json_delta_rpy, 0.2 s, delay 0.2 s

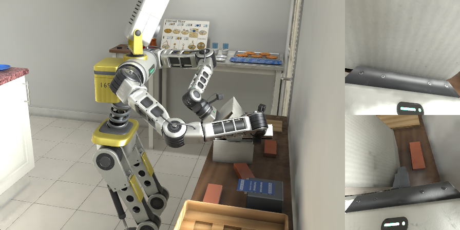R 565 -164 96, 6 79 -61, 100 -1 9, 0. L 454 -132 95, 73 0 -68, 0 -100 0, 71. Base. Camera 448 -1672 732, -14 93 -35, 99 15 2

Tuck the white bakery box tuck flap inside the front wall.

{"left": {"position": {"x": -23.0, "y": 0.0, "z": 25.7}, "rotation": {"roll": 0.2, "pitch": 1.7, "yaw": -0.1}}}
